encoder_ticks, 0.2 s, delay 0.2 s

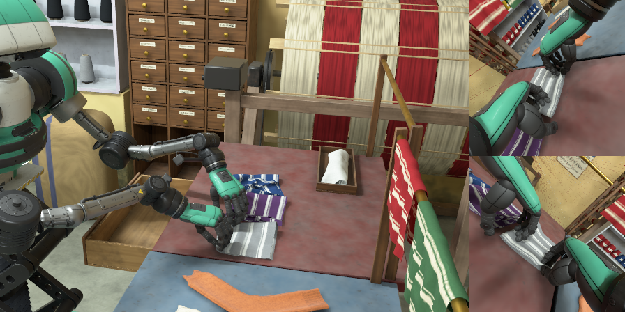R joints 73 32 -83 93 17 -53 68, 629 -29 815, 31 7 -95, 93 21 31, 1, tips 16 42 122, 21 58 125, 4 58 125, -12 53 122, -28 55 110. L joints 45 12 -21 81 40 -73 -24, 624 85 817, 6 -5 -100, -71 70 -8, 43, tips 15 -17 124, 21 -73 125, 4 -75 125, -13 -72 121, -28 -74 109. Torso joints 210. Base. Camera 845 -1105 1513, -15 91 -39, 98 18 3
2878,2409,1109,3105,2244,1446,2824,1,16,42,122,21,58,125,4,58,125,-12,53,122,-28,55,110,2565,2186,1812,2974,2503,1215,1772,43,15,-17,124,21,-73,125,4,-75,125,-13,-72,121,-28,-74,109,210,0,0,2048

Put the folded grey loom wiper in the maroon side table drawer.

2877,2407,1108,3099,2245,1449,2823,0,16,50,119,20,52,123,4,55,124,-12,53,122,-28,55,110,2558,2192,1806,2964,2522,1253,1763,23,16,-32,122,21,-67,125,4,-72,125,-13,-68,121,-28,-71,109,210,0,0,2048
